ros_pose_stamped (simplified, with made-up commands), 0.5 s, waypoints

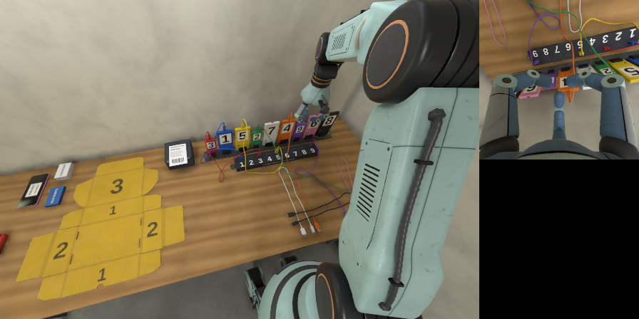R 496 -185 1029, -1 -1 -100, 67 74 -1, 25, tips 0 -20 132, 18 10 133, -17 10 132. Base. Camera 42 193 1509, 56 -14 -81, -24 -97 0
pose: {position: {x: 0.4963, y: -0.1848, z: 1.0286}, orientation: {x: -0.361, y: -0.933, z: 0.007, w: 0.002}}
gripper: {position: 0.0247}
thumb: {thumb_x: 0.0000, thumb_y: -0.0204, thumb_z: 0.1325}
index: {index_x: 0.0176, index_y: 0.0104, index_z: 0.1328}
middle: {middle_x: -0.0174, middle_y: 0.0102, middle_z: 0.1324}
base: {forward: 0.0000, left: 0.0000, turn_left: 0.000}

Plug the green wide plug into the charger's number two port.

pose: {position: {x: 0.3995, y: -0.2553, z: 0.9731}, orientation: {x: -0.671, y: -0.740, z: 0.047, w: 0.001}}
gripper: {position: 0.0267}
thumb: {thumb_x: 0.0000, thumb_y: -0.0214, thumb_z: 0.1324}
index: {index_x: 0.0185, index_y: 0.0108, index_z: 0.1328}
middle: {middle_x: -0.0187, middle_y: 0.0107, middle_z: 0.1329}
base: {forward: 0.0001, left: 0.0000, turn_left: 0.000}
